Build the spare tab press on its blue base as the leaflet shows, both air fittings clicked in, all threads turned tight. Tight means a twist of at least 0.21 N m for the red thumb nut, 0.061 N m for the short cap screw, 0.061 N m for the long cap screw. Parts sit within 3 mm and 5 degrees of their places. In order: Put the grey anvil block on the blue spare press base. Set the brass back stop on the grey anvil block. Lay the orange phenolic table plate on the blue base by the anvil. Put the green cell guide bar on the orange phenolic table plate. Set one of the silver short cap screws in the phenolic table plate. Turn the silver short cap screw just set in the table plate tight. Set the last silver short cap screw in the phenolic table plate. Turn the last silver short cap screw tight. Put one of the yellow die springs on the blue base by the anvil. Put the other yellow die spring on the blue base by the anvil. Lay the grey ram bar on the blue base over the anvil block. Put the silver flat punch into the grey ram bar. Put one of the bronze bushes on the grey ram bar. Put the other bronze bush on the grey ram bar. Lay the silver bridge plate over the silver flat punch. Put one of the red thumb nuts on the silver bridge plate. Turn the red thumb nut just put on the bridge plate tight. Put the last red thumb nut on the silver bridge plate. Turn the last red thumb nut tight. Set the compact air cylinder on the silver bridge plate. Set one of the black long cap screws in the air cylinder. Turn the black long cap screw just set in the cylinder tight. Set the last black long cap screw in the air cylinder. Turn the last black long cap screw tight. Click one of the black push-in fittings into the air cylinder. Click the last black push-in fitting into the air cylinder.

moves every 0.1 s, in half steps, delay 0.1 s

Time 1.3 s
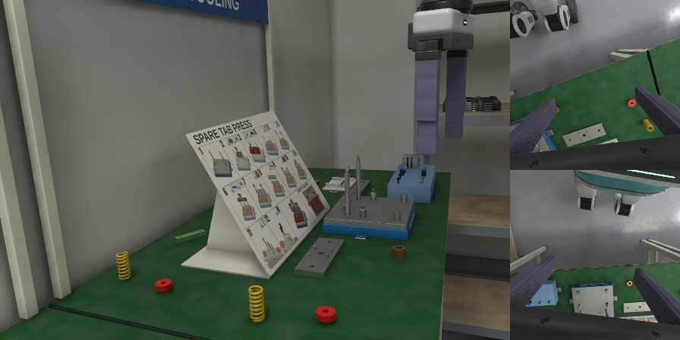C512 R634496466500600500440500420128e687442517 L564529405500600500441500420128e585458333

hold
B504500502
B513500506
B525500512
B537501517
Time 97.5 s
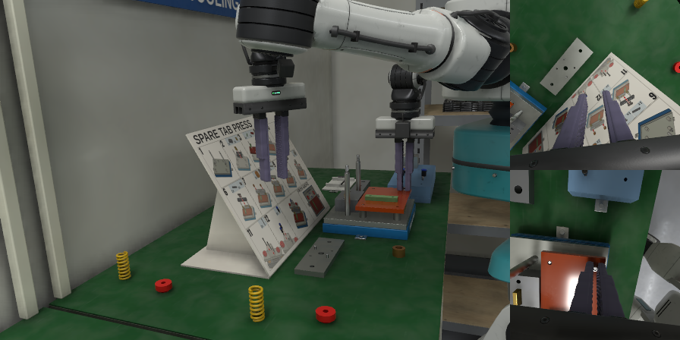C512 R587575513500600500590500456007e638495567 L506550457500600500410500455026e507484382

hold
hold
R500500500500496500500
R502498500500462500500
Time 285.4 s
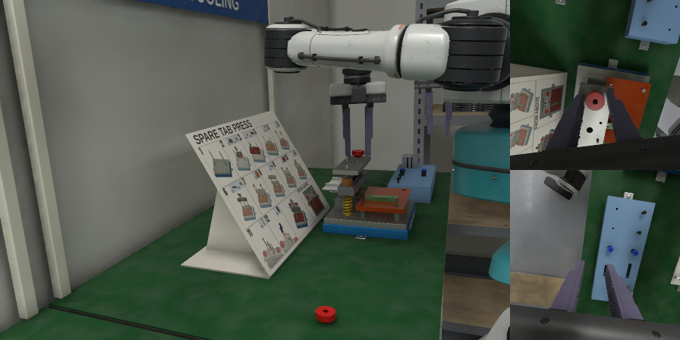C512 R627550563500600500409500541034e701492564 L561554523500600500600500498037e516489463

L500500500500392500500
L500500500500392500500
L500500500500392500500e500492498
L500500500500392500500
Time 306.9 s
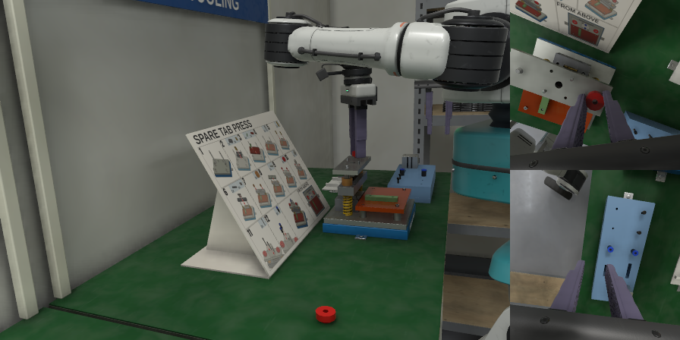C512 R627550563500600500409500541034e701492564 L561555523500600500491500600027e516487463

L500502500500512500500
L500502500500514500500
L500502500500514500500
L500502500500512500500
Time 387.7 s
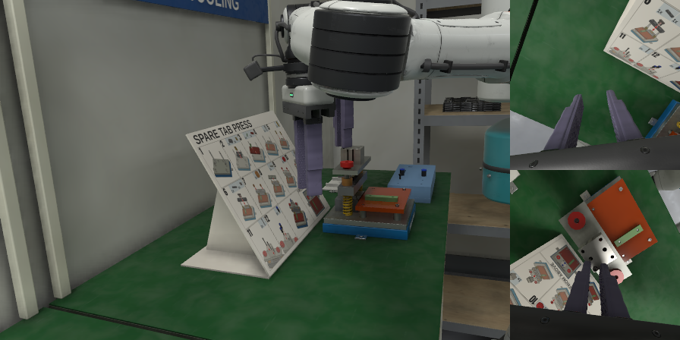C512 R549545507500600500539500408014e610489550 L520550433500600500480500598039e524495359

hold
hold
hold
R500500500500518500500
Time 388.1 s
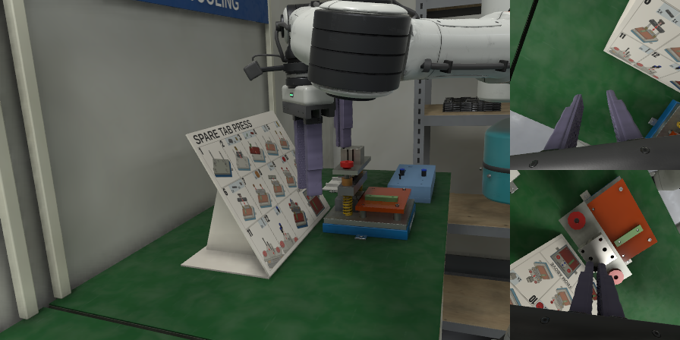C512 R549545507500600500539500408007e610489550 L520550433500600500480500598039e524495359

R500500500500560500500
R500500500500594500500e502486500
R500500500500606500500
R500500500500608500500
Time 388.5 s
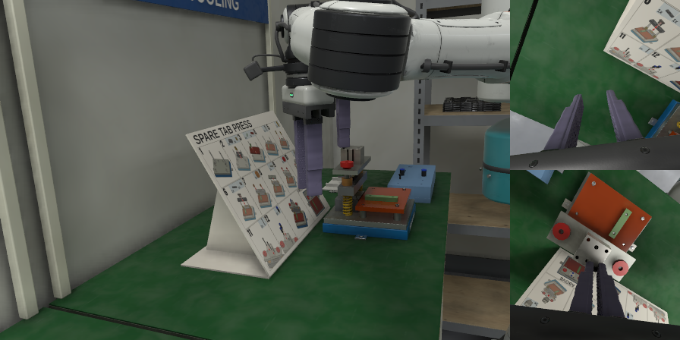C512 R549545507500600500490500401007e610488550 L520550433500600500480500598039e524495359

R500500500500608500500
R500500500500608500500
R500500500500608500500
R500500500500608500500
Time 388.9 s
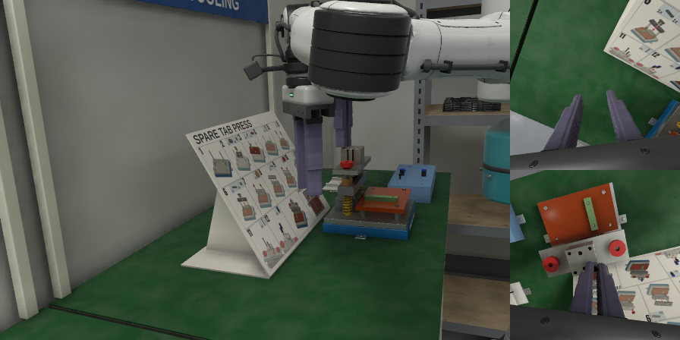C512 R549545507500600500420500439007e610487550 L520550433500600500480500598039e524495359

R500500500500610500500
R500500498500610500500
R500500498500608500500
R500500498500608500500
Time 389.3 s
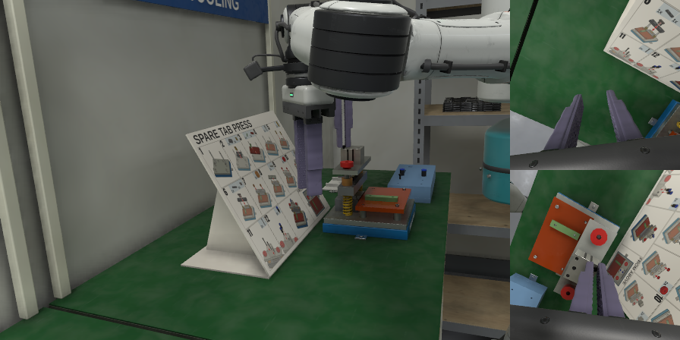C512 R549545507501600500402500518007e610485550 L520550433500600500480500598039e524495359

R500500498500608500500
R498500498500608500500
R498500498500608502500
R498500498500608502500
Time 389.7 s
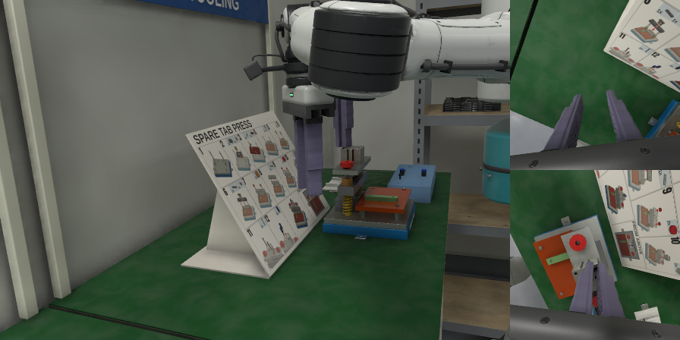C512 R549545507501600500446500584007e610484550 L520550433500600500480500598039e524495359

R498500500498608502500e504486502
R498500500498608500500
R498502500500610500500
R498502500502610500500
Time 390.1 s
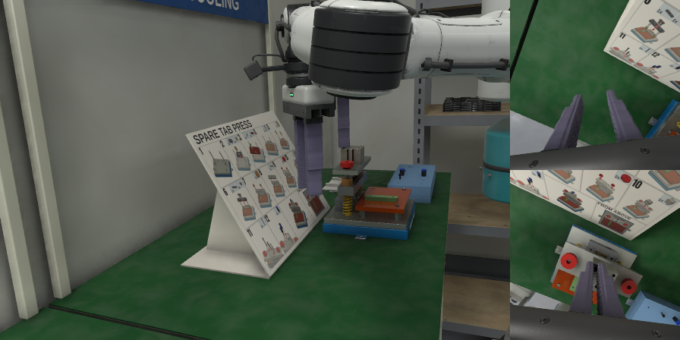C512 R549545507500600499524501597007e611481550 L520550433500600500480500598039e524495359

R498502500502608500500
R498502500500608502500
R498502500500608502500
R498502500500608500500
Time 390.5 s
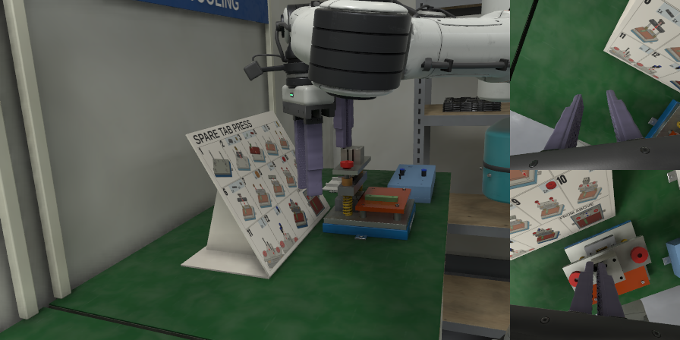C512 R549545507499600500588501548007e612479550 L520550433500600500480500598039e524495359

R498502500500608500500e501480494
R498502500500608500500
R498502500500610500500
R498502500500592500500
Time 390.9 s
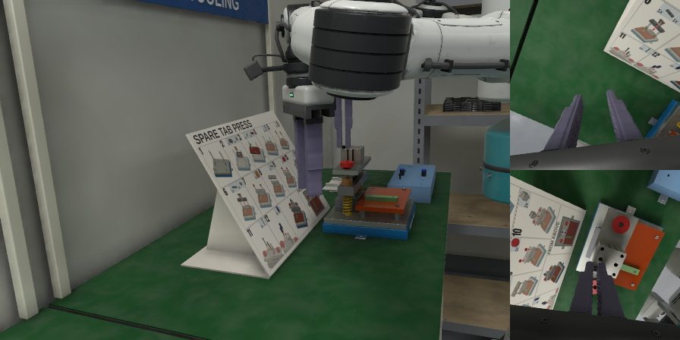C512 R549545507499600500595501469007e612475549 L520550432500600500480500598039e524495359

R500502500500550500500
hold
hold
R500502500500498500510
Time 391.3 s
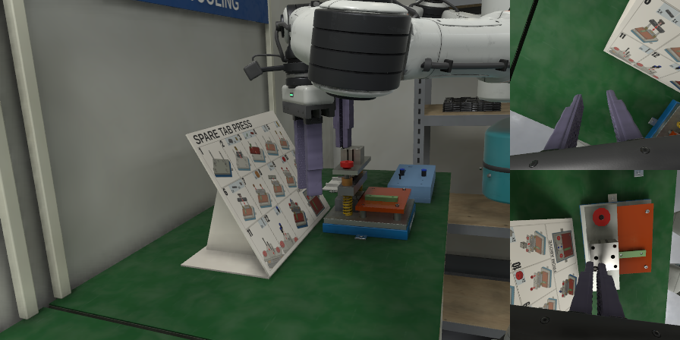C512 R549545507499600500580501440007e612473548 L520550433500600500480500598039e524495359

R500502500500498500508
hold
hold
hold
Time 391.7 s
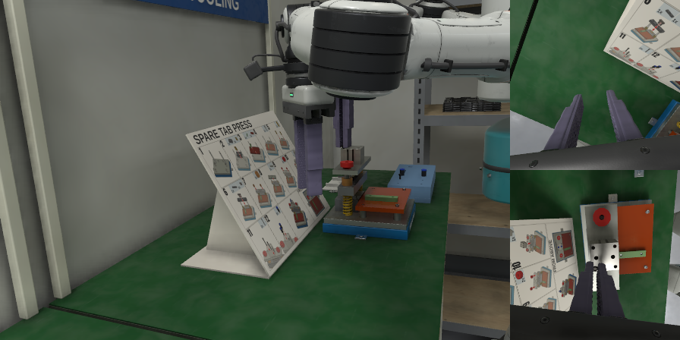C512 R549545507499600500580501440014e612473548 L520550433500600500480500598039e524495359

hold
R500498500500498500500
R500498500500464500500
R500500500500420500500
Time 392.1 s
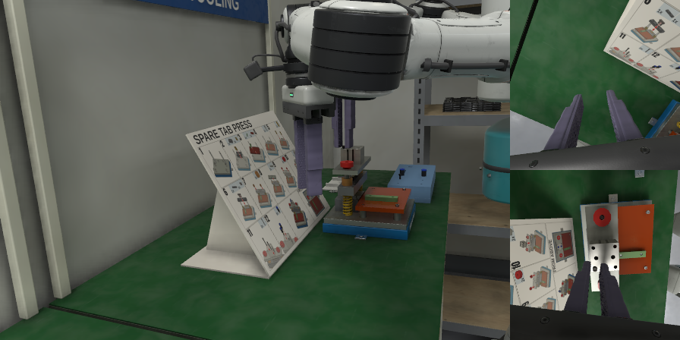C512 R549545507499600500582501443015e612473548 L520550433500600500480500598039e524495359

R500502502502396500500
R498500502502392500500
R500500500500392500500
R500500500500392500500
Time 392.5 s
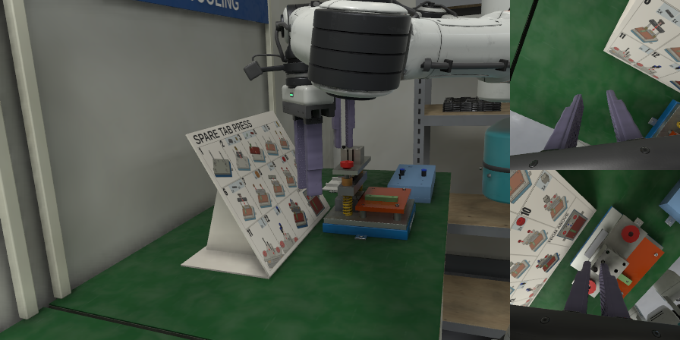C512 R549545507500600500599500516015e612476549 L520550433500600500480500598039e524495359

R500500500500392500500
R500500500500392500500
R500500500502390500500
R500500500502390500500
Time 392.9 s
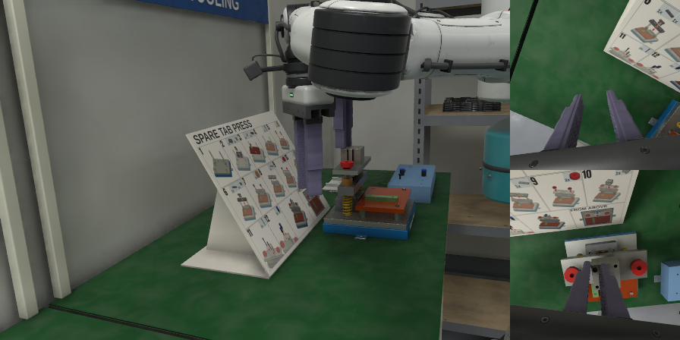C512 R549545507500600500555500583015e611480550 L520550433500600500480500598039e524495359

R500500500500392500500
R500500500500392500500
R500500500500392500500
R500500500500392500500e498506500
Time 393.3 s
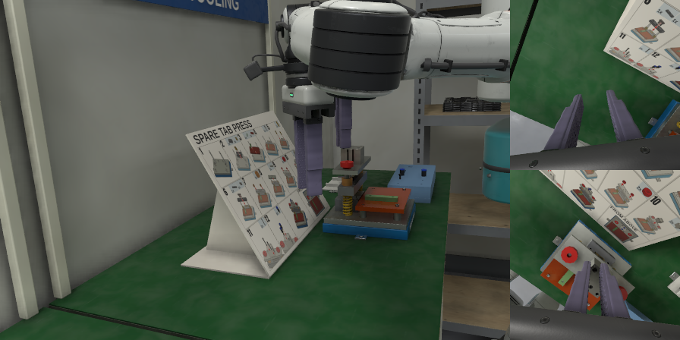C512 R549545507499600500476500597015e611482550 L520550433500600500480500598039e524495359

R500500500500392500500
R500500500500392500500
R500500500500390500500
R500500500500390500500
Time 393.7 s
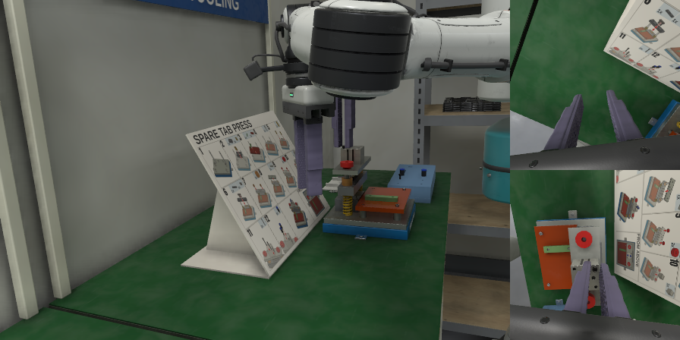C512 R549545507499600500413499549015e611484550 L520550433500600500480500598039e524495359

R500500500500392500500
R500500500502392500500
R500502500502392500500
R500502498500392498500
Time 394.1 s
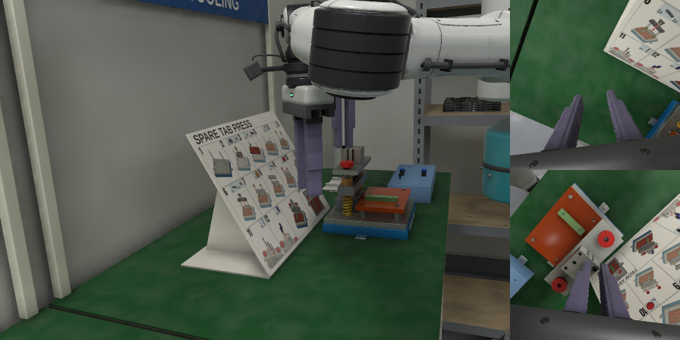C512 R549545507499600500405499469015e611486551 L520550433500600500480500598039e524495359

R500500500500392498500
R500500500500392500500
R500500500500390500500
R500500500500390500500
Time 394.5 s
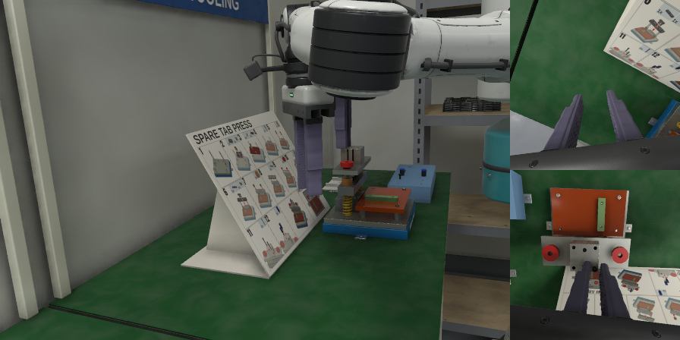C512 R549546507500600500458500409015e610488550 L520550433500600500480500598039e524495359

R500500500500392500500
R500500500500394500500
R500500500500428500500
R500500500500472500500
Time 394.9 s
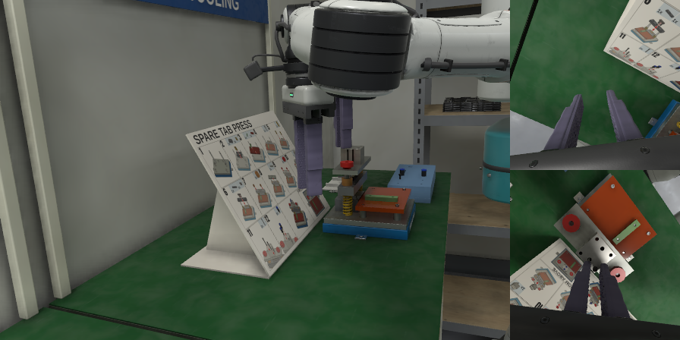C512 R549545507500600500534499406015e610490550 L520550433500600500480500598039e524495359

hold
hold
R500500500500500500485
hold
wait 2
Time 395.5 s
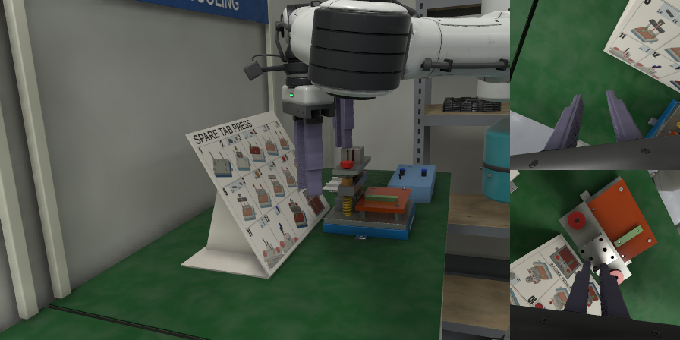C512 R549545507500600500540499408015e610490550 L520550433500600500480500598039e524495359

hold
hold
R500500500500518500500
R500500500502560500500e502488500
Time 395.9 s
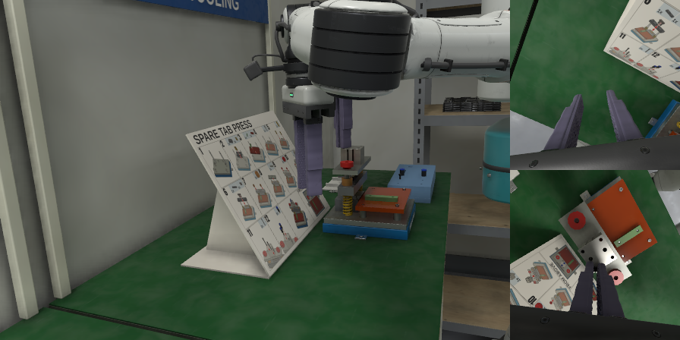C512 R549545507500600500540499408006e610490550 L520550433500600500480500598039e524495359

R500500500502594500500
R500500500502606500500
R500500500500608500500
R500500500500610500500
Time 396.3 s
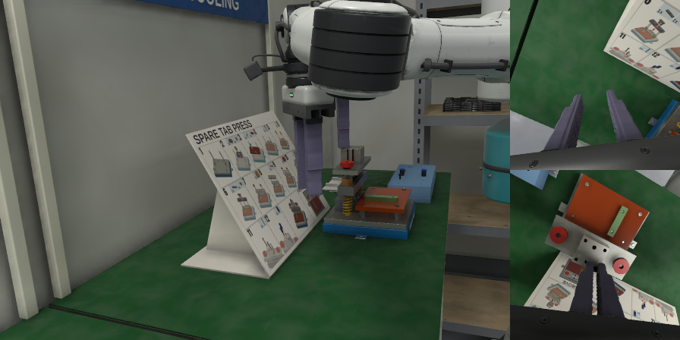C512 R549546507501600500480500402006e610488550 L520550433500600500480500598039e524495359

R500500500500610500500
R500500500500608500500
R500500500500608500500
R500500500500608500500
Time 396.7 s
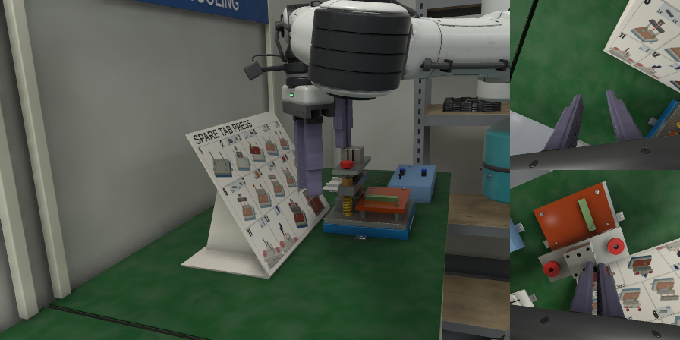C512 R549546507501600500415500448006e610487550 L520550433500600500480500598039e524495359

R500500498502608500500
R500498498502610500500
R500498498500610500500e502488500
R500498498500608500500
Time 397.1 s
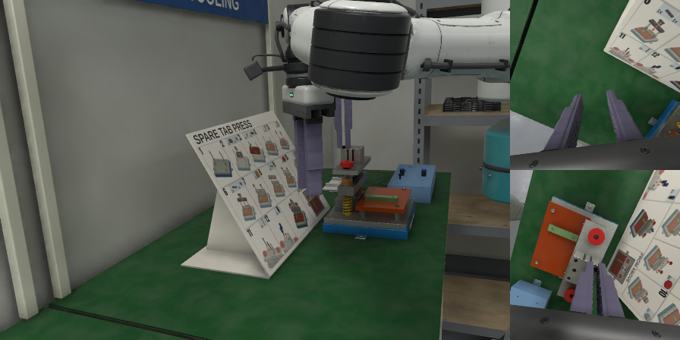C512 R549546507501600500404501527006e610485550 L520550433500600500480500598039e524495359

R500498498500608500500
R498498498500608500500
R498498498500608502500
R498498500500608502500e504484500
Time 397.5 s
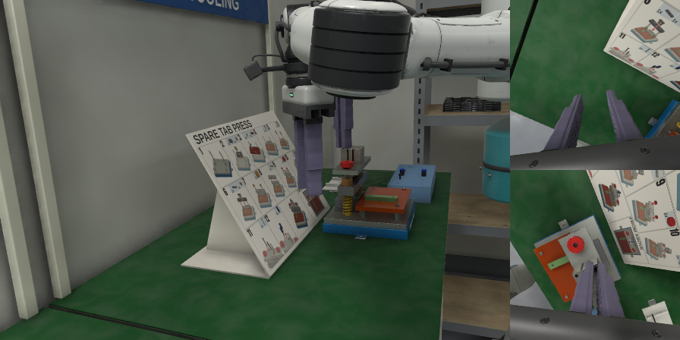C512 R549546507501600500455501589006e610483550 L520550433500600500480500598039e524495359

R498498500500608500500
R498498500500610500500
R498498500500610502500
R498498500502608502500
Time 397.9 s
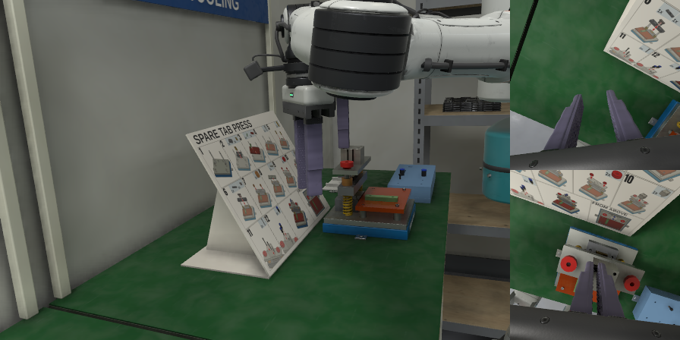C512 R549546507501600499534501594006e611481550 L520550433500600500480500598039e524495359

R498498500502608500500
R498498500500610500500
R498498500500610500500
R498498500500608500500
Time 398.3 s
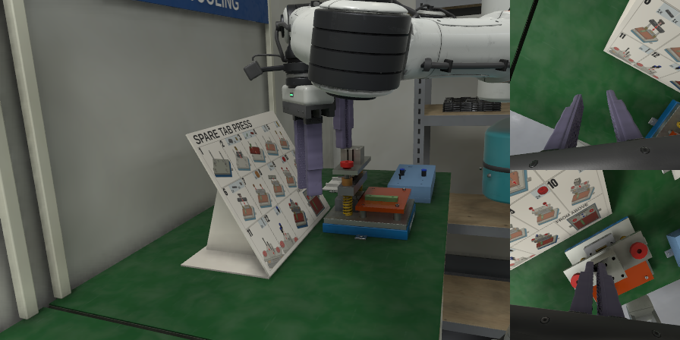C512 R549546507500600499592500538006e612478549 L520550433500600500480500598039e524495359

R498498500500608500500e503476494
R498498500502608500500
R500498500502592500500
R500498500500550500500
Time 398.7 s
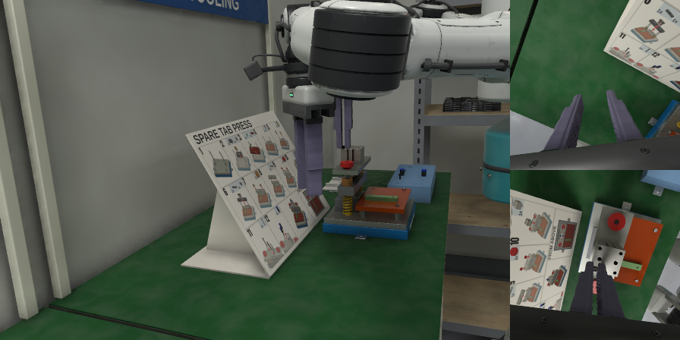C512 R549546507500600500591500459006e612474548 L520550433500600500480500598039e524495359

hold
hold
hold
hold
hold
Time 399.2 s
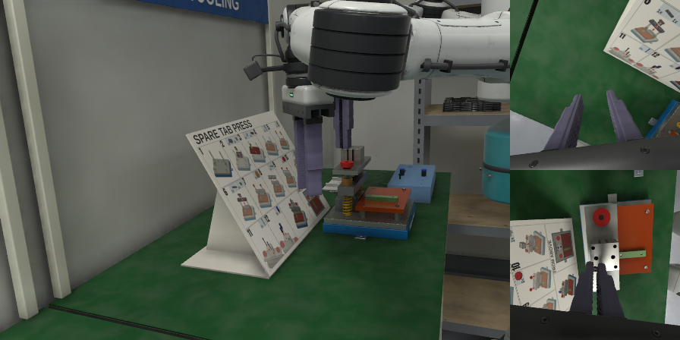C512 R549546507500600500580500440006e612473548 L520550433500600500480500598039e524495359

R500496500
hold
hold
R500496500500500500510
R500496500500500500508
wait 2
R500502500500484500500
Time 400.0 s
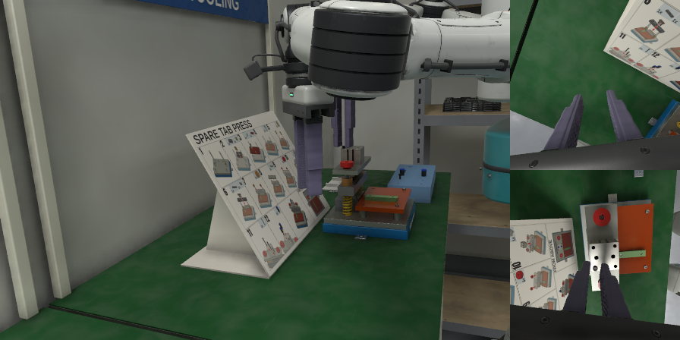C512 R549545507500600500580500440016e612472548 L520550433500600500480500598039e524495359

R500502500500442500500
R500500500500406500500
R500500500500394500500
R500502500500392500500
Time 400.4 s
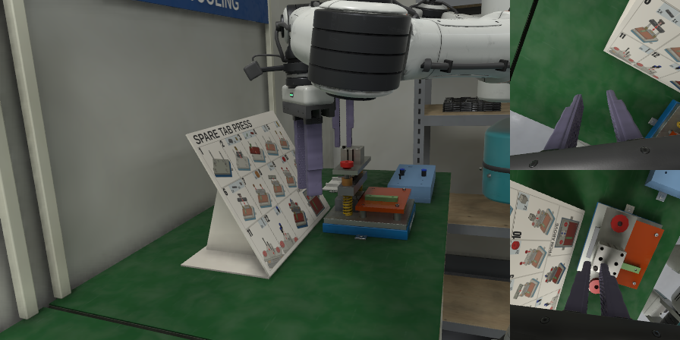C512 R549545507500600500599500485014e612474548 L520550433500600500480500598039e524495359

R500502500500392500500
R500500500500392500500
R500500502500392502500
R502500500500392500500
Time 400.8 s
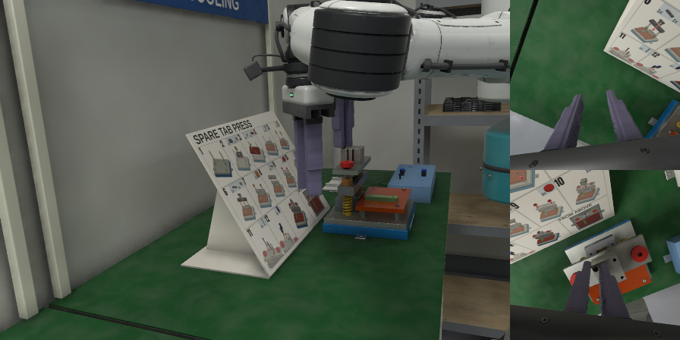C512 R549545507500600500578500562014e611478549 L520550433500600500480500598039e524495359

R502500500500390500500
R500500498500390500500
R500500500500392500500
R498500500500392500500
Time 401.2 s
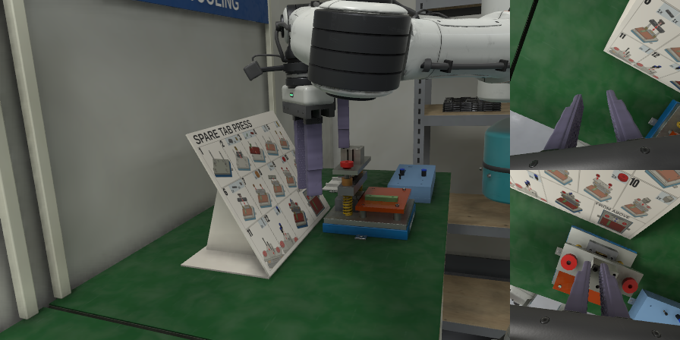C512 R549545507500600500507500600014e611481550 L520550433500600500480500598039e524495359

R500500500500392500500
R500500500500392500500
R500500500500392500500
R500500500500392500500e500500500
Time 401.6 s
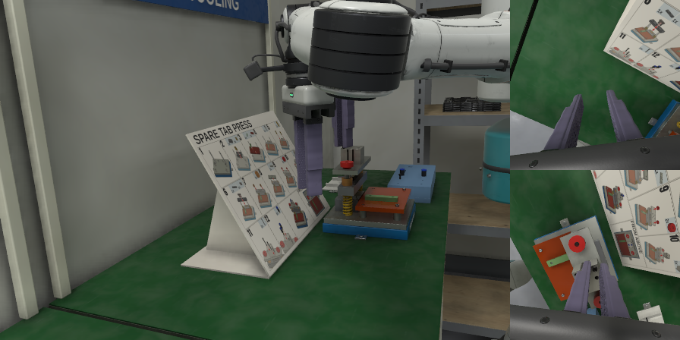C512 R549545507500600500432500574014e610484550 L520550433500600500480500598039e524495359

R500500500500392500500
R500500500500392500500
R500502500500392500500
R500500500500392500500
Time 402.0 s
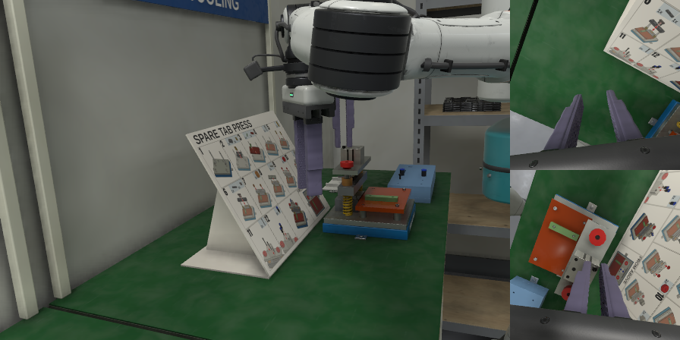C512 R549545507500600500400500501014e610485550 L520550433500600500480500598039e524495359

R500500502500390500500
R500500500500390500500
R500500500500392500500
R500500500500392500500
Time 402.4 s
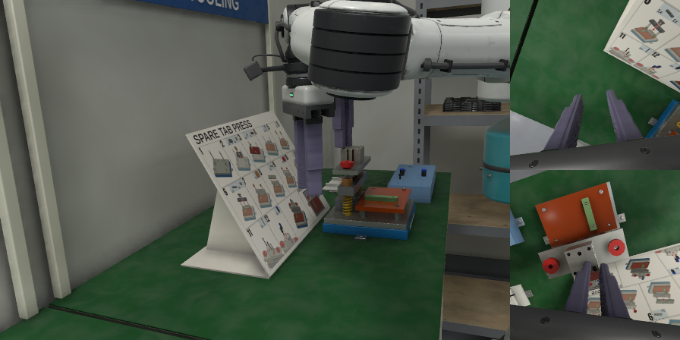C512 R549545507500600500432500427014e610487550 L520550433500600500480500598039e524495359

R500500500502392500500
R500500500502392500500
R500500500500392500500
R500500500500408500500
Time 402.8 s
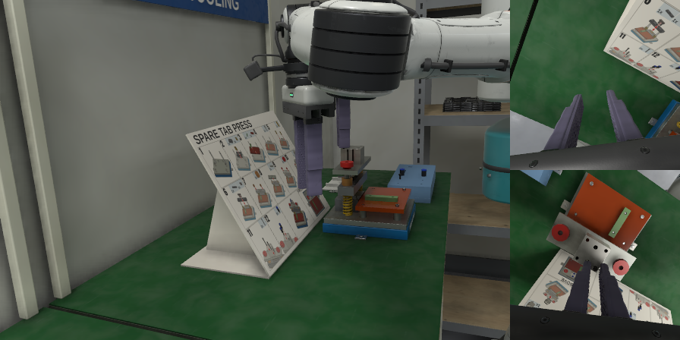C512 R549545507500600500507500400014e610488550 L520550433500600500480500598039e524495359

R500500500500450500500
hold
hold
hold
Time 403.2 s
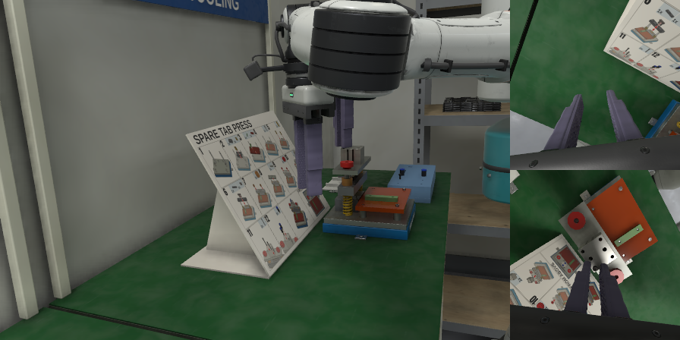C512 R549545507500600500538500408014e610489550 L520550433500600500480500598039e524495359

hold
hold
R500502500
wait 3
R500500500500500500485
hold
hold
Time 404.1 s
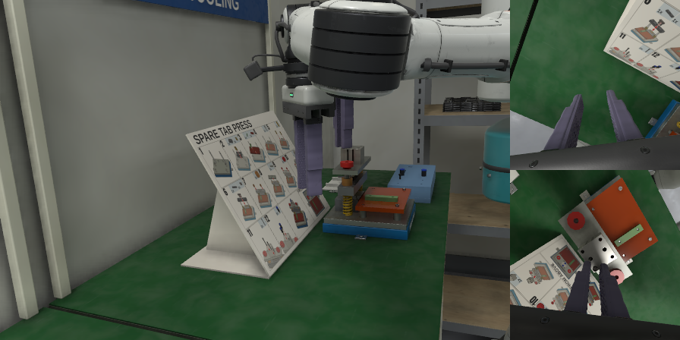C512 R549545507500600500538500407014e610489550 L520550433500600500480500598039e524495359

hold
R500500502500516500500
R500500500500558500500
R500500500500594500500
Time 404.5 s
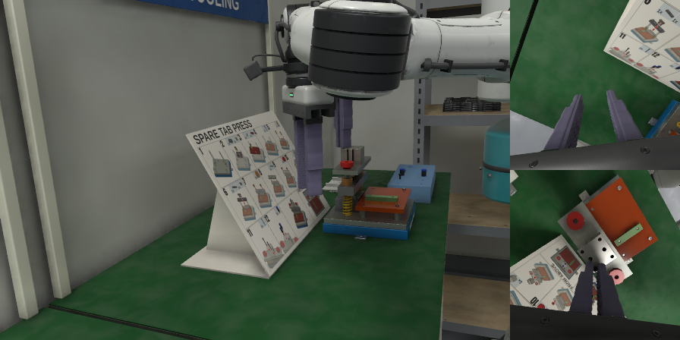C512 R549545507500600500534500406007e610489550 L520550433500600500480500598039e524495359

R500500500500606500500
R500500500500608500500
R500500500500608500500e502488500
R500500500498608500500
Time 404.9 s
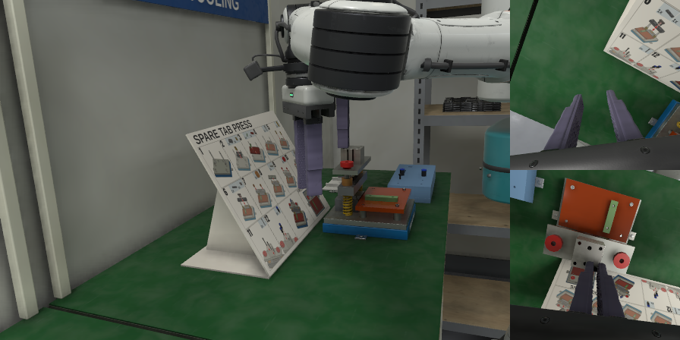C512 R549545507500600500460500408007e610488550 L520550433500600500480500598039e524495359

R500500500498608500500
R500500500500608500500
R500500500500608500500
R500500498500608500500
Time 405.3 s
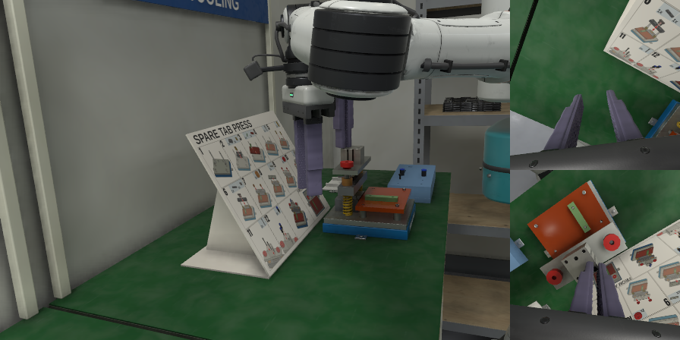C512 R549545507500600500406500467007e610486550 L520550433500600500480500598039e524495359

R498500498500608500500
R498500498498608500500
R498500500500608502500
R498500500500608502500
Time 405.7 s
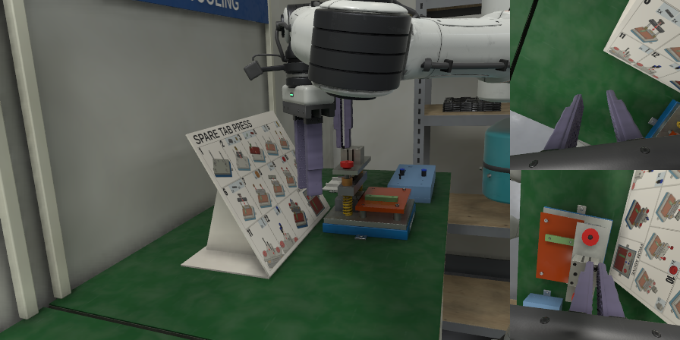C512 R549545507500600500411500546007e610485550 L520550433500600500480500598039e524495359

R498500500500608502500e504482500
R498500500500608502500
R498500500500610502500
R498500500500610500500
